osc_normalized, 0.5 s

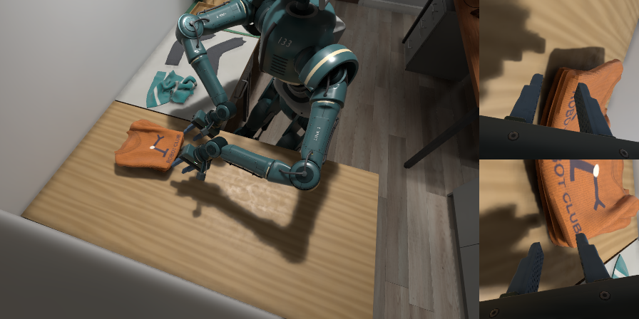R 475 5 864, 66 -31 -68, 51 -48 71, 40. L 570 126 860, 66 -32 -68, 50 -48 72, 39. Base. Camera 569 614 1673, -24 -44 -87, -89 46 1

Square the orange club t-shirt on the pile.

[-0.091, -0.076, 0.127, 0.184, 0.089, 0.060, 0.28, -0.075, 0.186, 0.058, 0.047, 0.050, 0.002, 0.29, 0.000, 0.000, 0.000]
